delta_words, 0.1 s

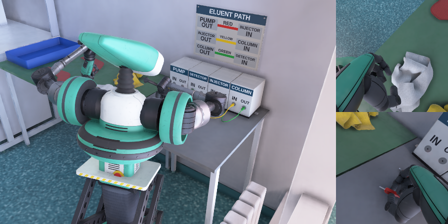R -49 867 1504, -25 97 5, 22 1 98, 0, tips 18 36 106, 19 56 108, 7 44 68, -10 41 60, -21 40 55. L -422 741 1596, 34 80 50, 66 -58 48, 14, tips 17 -27 107, 17 -68 108, 7 -44 74, -10 -41 66, -21 -39 60. Base. Camera 1677, 1 52 85, 100 -2 0

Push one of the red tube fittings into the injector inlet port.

R right 4 up 39 near 1 tipnear 1 cw 11t503521485i505478484m500500498r500500497l500499499 L right 0 close 1t500500500i500499500m500500500l499500499 B500500500
